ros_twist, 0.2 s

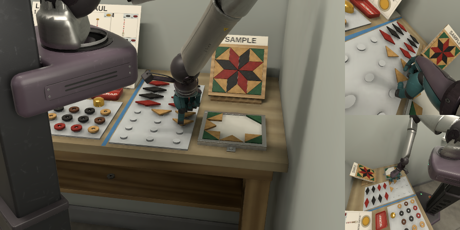R 417 86 21, 1 0 -100, 70 71 1, 22, tips 17 21 106, 17 72 108, 6 43 74, -9 40 66, -22 39 60. Base. Camera -315 -735 608, 57 68 -46, 76 -65 0

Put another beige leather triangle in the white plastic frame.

twist: {linear: {x: 0.000, y: 0.000, z: -0.046}, angular: {x: 0.00, y: 0.00, z: 0.00}}
gripper: {position: 0.022}
thumb: {thumb_x: 0.000, thumb_y: 0.000, thumb_z: 0.000}
index: {index_x: 0.000, index_y: 0.000, index_z: 0.000}
middle: {middle_x: 0.000, middle_y: 0.000, middle_z: 0.000}
ring: {ring_x: 0.000, ring_y: 0.000, ring_z: 0.000}
little: {little_x: 0.000, little_y: 0.000, little_z: 0.000}
cmd_vel: {linear: {x: 0.000, y: 0.000}, angular: {z: 0.00}}
